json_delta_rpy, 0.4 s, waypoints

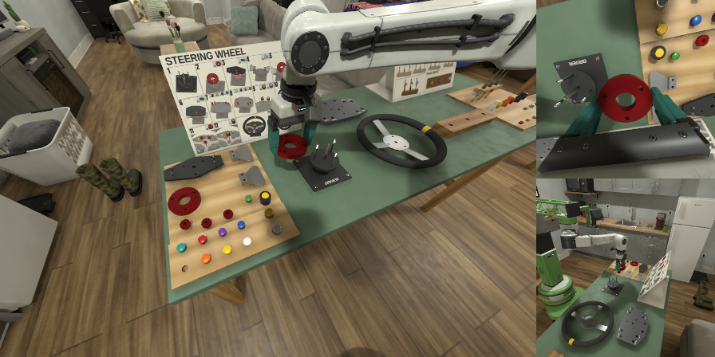R 816 -24 138, 0 0 -100, 0 100 0, 85. Base. Camera 512 166 436, 58 -24 -78, -39 -92 0

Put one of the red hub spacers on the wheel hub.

{"arm": {"position": {"x": -7.8, "y": -89.9, "z": -0.4}, "rotation": {"roll": -0.3, "pitch": 0.1, "yaw": -44.3}, "grip": 0.80}, "base": {"forward": 0.3, "left": -0.2, "turn_left": 0.0}}
